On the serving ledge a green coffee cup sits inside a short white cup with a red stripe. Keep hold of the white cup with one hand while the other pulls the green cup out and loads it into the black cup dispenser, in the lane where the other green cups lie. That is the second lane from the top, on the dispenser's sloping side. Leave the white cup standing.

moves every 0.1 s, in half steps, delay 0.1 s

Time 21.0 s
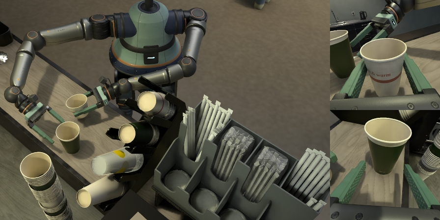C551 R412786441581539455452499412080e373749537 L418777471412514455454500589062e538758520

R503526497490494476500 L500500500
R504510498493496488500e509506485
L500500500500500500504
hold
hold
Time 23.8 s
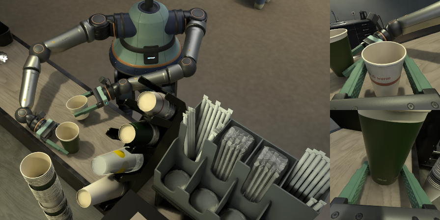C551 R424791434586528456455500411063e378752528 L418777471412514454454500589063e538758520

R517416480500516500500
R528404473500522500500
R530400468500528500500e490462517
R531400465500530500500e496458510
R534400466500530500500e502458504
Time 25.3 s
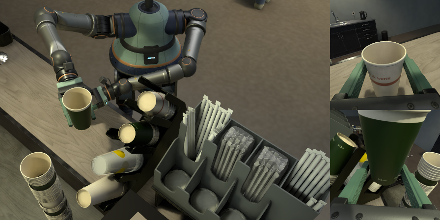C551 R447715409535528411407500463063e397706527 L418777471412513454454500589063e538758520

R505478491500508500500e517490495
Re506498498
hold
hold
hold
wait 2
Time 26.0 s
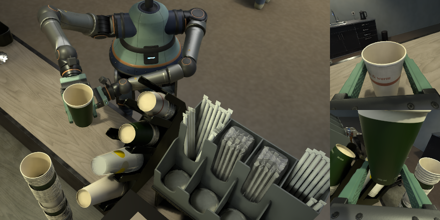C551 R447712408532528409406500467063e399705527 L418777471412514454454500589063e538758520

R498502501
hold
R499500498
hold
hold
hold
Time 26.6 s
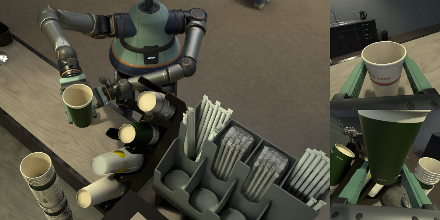C551 R447712408532528409406500467063e399705527 L418777471412514454454500589063e538758520

R503490497495496509500
R505478491488494523500e501514487
R507462482477490542500e507520475
R509448475468486559500
R512442471465486567500
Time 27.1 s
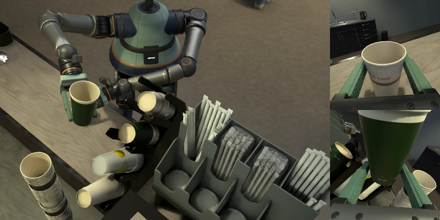C551 R449705404532523408413467462063e401708522 L418777471412514454454500589063e538758520

R514440470463488572500
R515442470461490573500
R516446471461490573500
R517452473462492575500
R517458473463496572500
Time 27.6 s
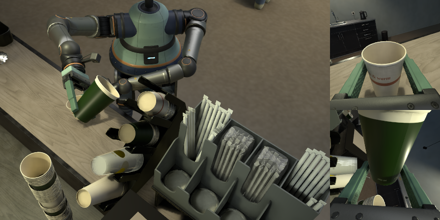C551 R452690396529512405460412476063e411709516 L418777471412514454454500589063e538758520

R521464474465498571500
R522472475467498570500
R526480478468500572500
R526488480466500573500
R531496485467500575500
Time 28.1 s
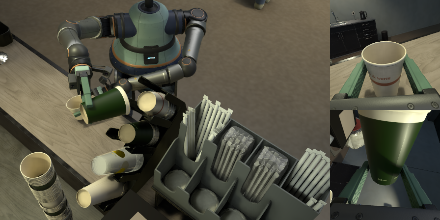C551 R459683390527501404525403506063e422710510 L418777471412514454454500589063e538758520

R533504486467502575500
R532508489469502570500
R532512493472502562500e517496499
R524512494479502548500e513494501
R516506497486502530500e506500500
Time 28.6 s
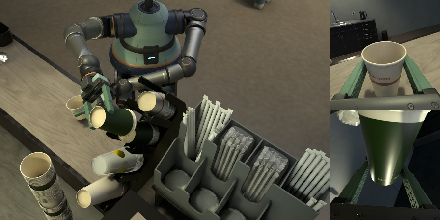C551 R467685387528492404575439527063e427711509 L418777471412514454454500589063e538758520

R506504500495502513500
hold
R500500500500500500500
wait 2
R502508499
R504514498
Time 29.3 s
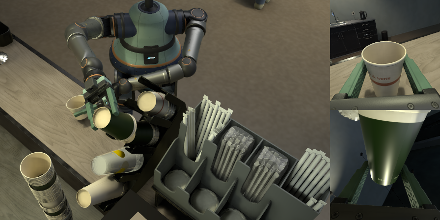C551 R468686387527491404578445528063e427711509 L418777471412514454454500589063e538758520

R504522500e485514495
R507528506501498502500
R509530505503498501500
R509528505504498500500
R512530503507496501500
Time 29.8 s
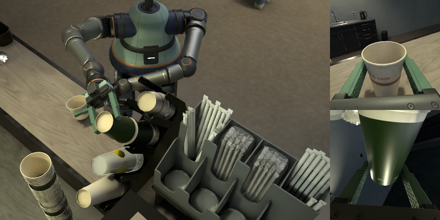C551 R470693388528492404579445528063e423714508 L418777471412514454454500589063e538758520

R510530502509496501500
R510526504508496499500
R513526505510494498500
R513524505510494498500
R511520506509494496500
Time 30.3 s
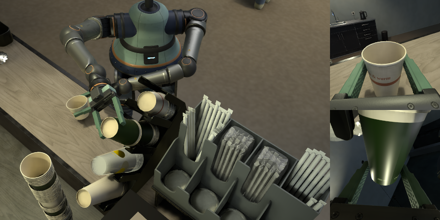C551 R473700389532499405577442526063e422714508 L418777471412514454454500589063e538758520

R507520506507492491500
R505520507505490487500
R504522505505490485500
R503520503505490485500
R503516501503492488500
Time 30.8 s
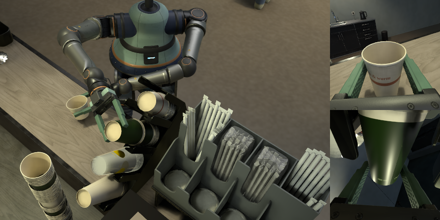C551 R475706390540502408568433529063e419716508 L418777471412514454454500589063e538758520

R501512502501494491500
R501506502500498496500
hold
hold
hold
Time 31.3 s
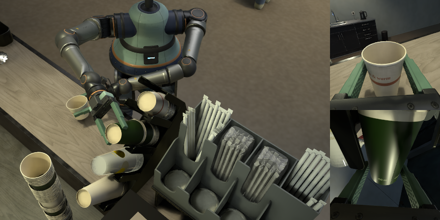C551 R475708391543500410564429530063e417718508 L418777471412514454454500589063e538758520

hold
hold
R502500499
hold
hold
hold
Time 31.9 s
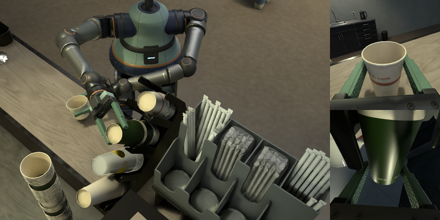C551 R475708390543500410564429530063e418718508 L418777471412514454454500589063e538758520

R498502501500500500513
R497502499
R497502497
R497504499e497508497
Re495510498
hold
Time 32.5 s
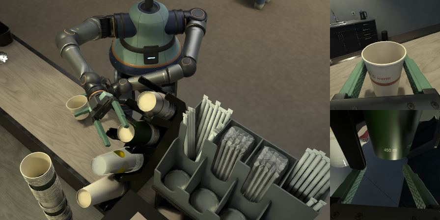C551 R475708390543500410564429530076e417719507 L418777471412514454454500589063e538758520

hold
hold
hold
R499500498500500500460
R499500498500500500460
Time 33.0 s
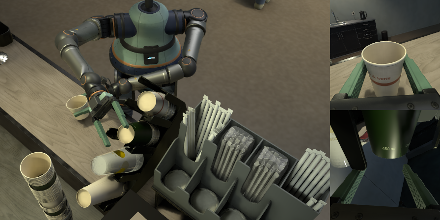C551 R475708390543500410564429530076e417719507 L418777471412514454454500589063e538758520

R500500500500500500460
R501500502500500500460
R500500500500500500468
R500500500
hold
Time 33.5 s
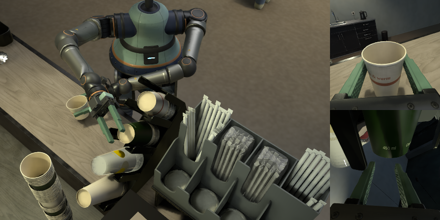C551 R475708390543500410564429530032e417719507 L418777471412514454454500589063e538758520

hold
hold
R500500504499500503500
R501500508499500507500
R503502512497502512500
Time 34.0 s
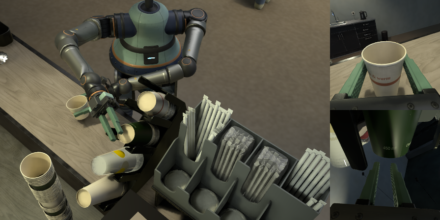C551 R475709391543501410565430530022e416719508 L418777471412514454454500589063e538758520

R505506517496502517500
R507510517497502514500
R509510516499502509500
R507512512500500504500
R508512509
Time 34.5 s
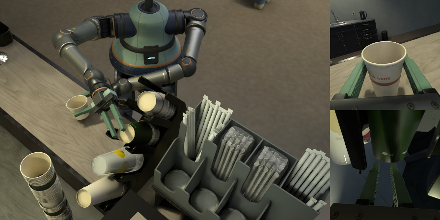C551 R476710395541503409573438530022e413719508 L418777471412514454454500589063e538758520

R505512507500500500500
R504508505
hold
hold
hold
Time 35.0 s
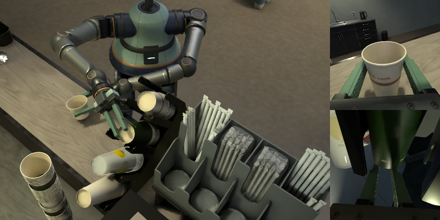C551 R477712396541503409573439531022e412721508 L418777471412514454454500589063e538758520

R490498507500500500510
R481494517
R466492532504502498500
R448498542510504493500
R437512557526506485500
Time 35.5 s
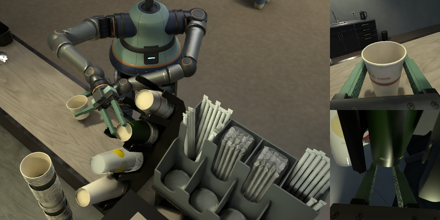C551 R472711401540505409573437529032e404720513 L418777471412514454454500589063e538758520

R441526571541510478500e441478551
R443542581554516473500
R442552583560522468500
R442560583564528466500
R442564588566534466500
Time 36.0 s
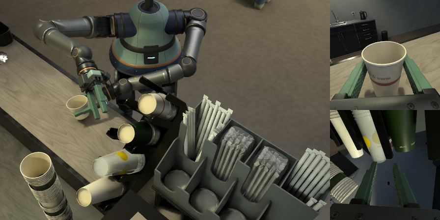C551 R456721421532535412555417487032e389718525 L418777471412514455454500589063e538758520

R444566593566542466500e475494534
R445570597567548468500e480492530
R448574598566554470500e486494523
R449574595563560474500
R455570593557562480500
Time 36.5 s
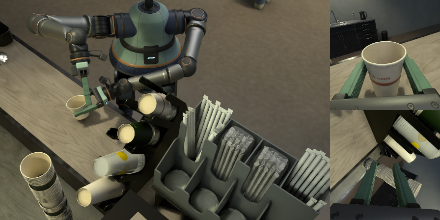C551 R442739447516574434511433427032e384718533 L418777471412514455454500589063e538758520

R460566591554562484500
R466566588549564488500
R470562584545562494500e502492504
R475562584542562497500
R481554579537558500500
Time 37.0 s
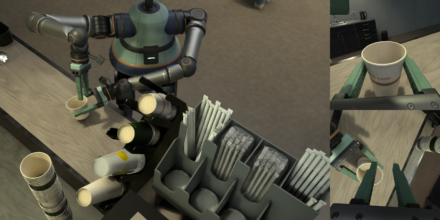C551 R433756471498595470457472414032e383717534 L418777471412514454454500589063e538758520

R485544563529546501500
R490526539519530503500
R495514519
R499504507503504501500
R500500500
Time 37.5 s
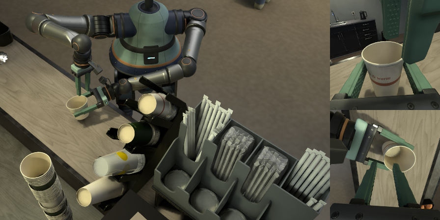C551 R430764483490599490433486427032e382718534 L418777471412514454454500589063e538758520

hold
hold
hold
R500504496500508496500
R503510492501518493500
R503520488502528490500
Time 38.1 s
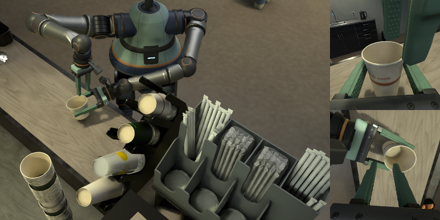C551 R430765482492599490429487430032e382719534 L418777471412514454454500589063e538758520

R503526486502532488500
R501534487501526491500
R501538491500514496500
R500532496
R499522498
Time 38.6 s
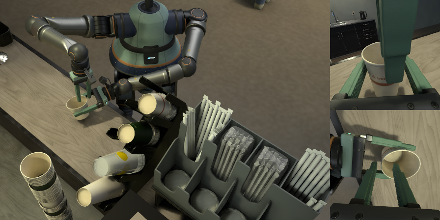C551 R431773479497600493416493446032e381722532 L418777471412514454454500589063e538758520

R500510500
R500504500
hold
hold
R500500500500500500493
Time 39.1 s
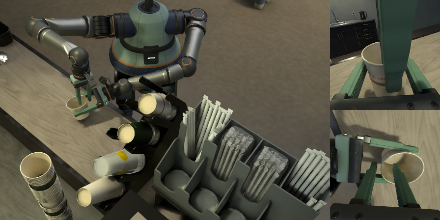C551 R431775479497600493416493446032e381723532 L418777471412514454454500589063e538758520

Re500494504
R500500500500500500493
hold
R500500500500500500493
hold
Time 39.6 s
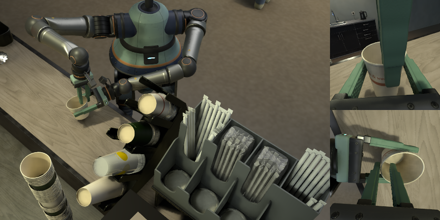C551 R431775479497600493416493446012e381722533 L418777471412514454454500589063e538758520

R500500500500500500496
hold
R499500498500500500497
hold
hold
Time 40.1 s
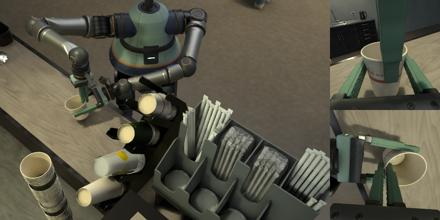C551 R431775479497600493416494445004e381722532 L418777471412514455454500589067e538758520

hold
R497500499498502501497
R497500499498502501504
hold
hold
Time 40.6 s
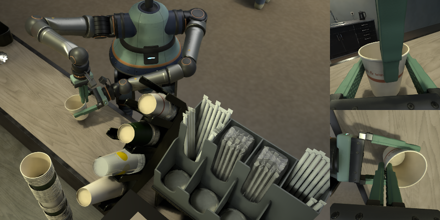C551 R431775479497600493417494445003e381722533 L418777471411514455455500589073e538758520

hold
hold
hold
hold
R500500500
hold
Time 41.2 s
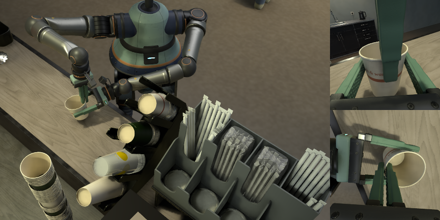C551 R431775479497600493417493445004e381722533 L418777471412514455455500589070e538758520

hold
L501500497500498500510
hold
hold
hold
hold
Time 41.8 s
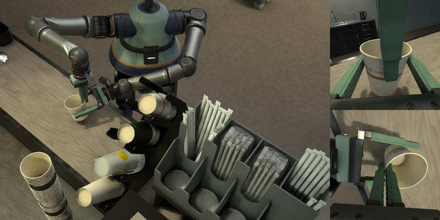C551 R431775479497600492416493446003e381722533 L418777471412514454454500589080e538758520

hold
R498498501 L506500504
R495496498 L517498510
R488490492 L536494519
R479486487 L556492529
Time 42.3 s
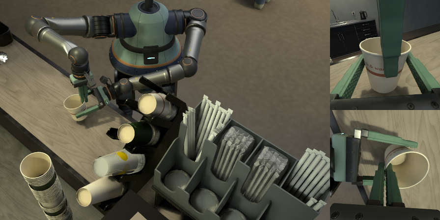C551 R430775479497600493416493446003e381722533 L421777472412514454454500589080e543757519

R468490476501498502500 L572490537
R457498464500498504500 L579488543
R446506454499498507500 L579488543
R440512445499498507500 L574490541
R439514443499498507500 L562492533
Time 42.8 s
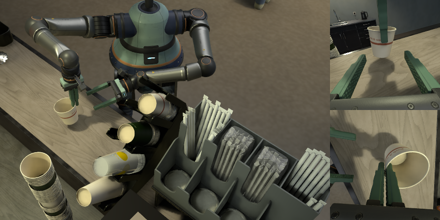C551 R418774470494600493417491445003e382723531 L441773482412513454454500589080e566754519

R440514445499498507500e511500485 L542494523
R450512454499498507500e512496486 L523496514
R465510469498498505500e509498490
R481504482
L500500500
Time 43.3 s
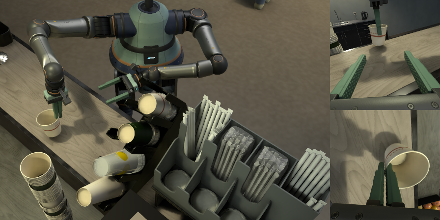C551 R406777458489599492419486443003e384723528 L449772487412513454454501589080e572753521

R499500498
hold
hold
R500504500503500501500
R501506502504500505500
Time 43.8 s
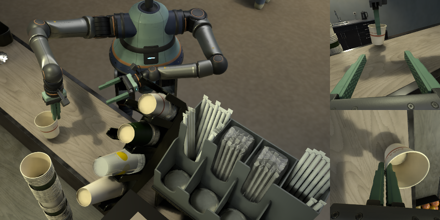C551 R405778458488599492419486443003e384723528 L449772487412513454454501589080e572753521

R503510501507500506500
R504514500509500505500
R504516498509500507500
R502514499508500508500
R503510501507500506500
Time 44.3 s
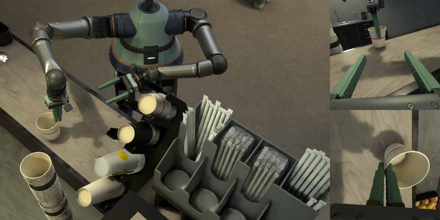C551 R406781458483599499420485442003e387723524 L449772487412513454454501589080e572753521

R503508501
R500504500503500501500
R500502500
hold
hold
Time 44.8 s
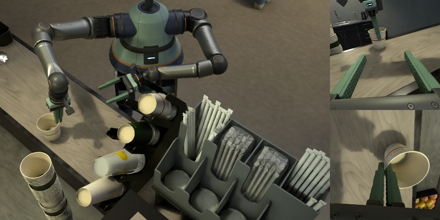C551 R406782458481598502420486442003e389723522 L449772487412513454454501589080e572753521

R500500500500500500527
hold
hold
hold
hold
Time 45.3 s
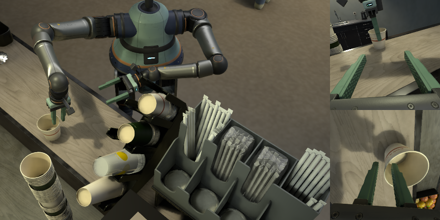C551 R406782458481598502420486442030e390723522 L449772487412513454454501589080e572753521

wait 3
R502490499500500500540
R503480501
R505464502
R507448506
R510432513
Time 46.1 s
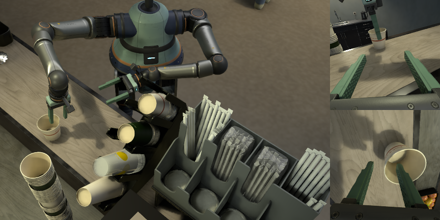C551 R407776458481598502420486442056e390720523 L449772487412513454454501589080e572753521

R509424522
R508418529
R506424530e503468518
R503440523e506472515
R502462514
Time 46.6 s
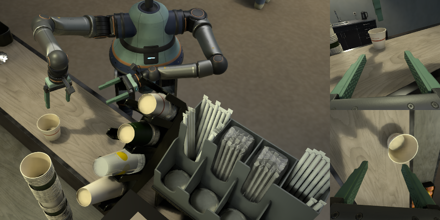C551 R409756464481598501420486442070e391713527 L449772487412513454454501589080e572753521

R500484506
hold
R500500500
hold
hold
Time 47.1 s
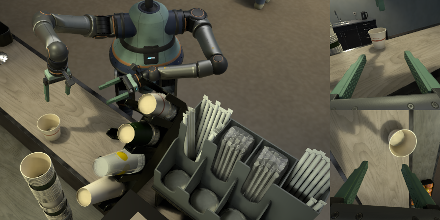C551 R409753466481598502420486442070e392712527 L449772487412513454454500589080e572753521

hold
hold
hold
hold
hold
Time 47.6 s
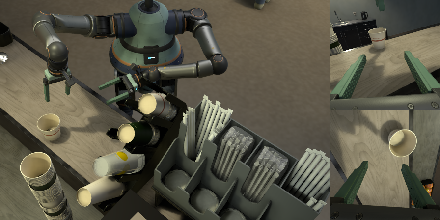C551 R409753466481598502420486442070e392712527 L449772487412513454454501589080e572753521

done
